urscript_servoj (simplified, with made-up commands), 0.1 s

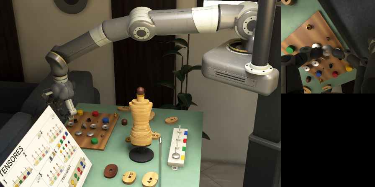R joints -37 87 -23 37 8 70 11, 705 369 99, 0 1 -100, 98 -17 0, 21, tips 0 -25 158, 30 104 172, 0 19 160, -30 103 172. Torso joints 934. Base. Camera -520 1336 981, 56 -69 -45, -78 -63 -1
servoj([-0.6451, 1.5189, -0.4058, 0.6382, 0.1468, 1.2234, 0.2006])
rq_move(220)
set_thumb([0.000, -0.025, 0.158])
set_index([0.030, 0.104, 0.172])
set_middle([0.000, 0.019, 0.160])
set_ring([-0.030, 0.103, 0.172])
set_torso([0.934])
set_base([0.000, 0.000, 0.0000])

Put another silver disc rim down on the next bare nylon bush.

servoj([-0.6439, 1.5358, -0.4128, 0.6215, 0.1537, 1.2270, 0.2004])
rq_move(245)
set_thumb([0.000, -0.022, 0.156])
set_middle([0.000, 0.014, 0.158])
set_torso([0.950])
